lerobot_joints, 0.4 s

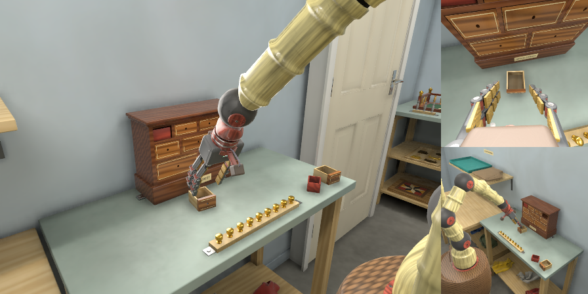R joints -30 -18 54 100 -40 18 58, 532 229 91, 52 7 -85, 14 -99 0, 71. Torso joints 97. Base. Camera -142 471 462, 86 -36 -35, -39 -92 0
{"j1.pos": -30.4, "j2.pos": -17.8, "j3.pos": 53.6, "j4.pos": 100.4, "j5.pos": -40.4, "j6.pos": 18.3, "j7.pos": 58.3, "grip.pos": 54, "t1.pos": 97.0, "forward.pos": 0.0, "left.pos": 0.0, "turn_left.pos": 0.0}

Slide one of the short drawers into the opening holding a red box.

{"j1.pos": -30.3, "j2.pos": -16.4, "j3.pos": 53.1, "j4.pos": 100.6, "j5.pos": -38.7, "j6.pos": 18.9, "j7.pos": 57.7, "grip.pos": 54, "t1.pos": 97.0, "forward.pos": 0.0, "left.pos": 0.0, "turn_left.pos": 0.0}
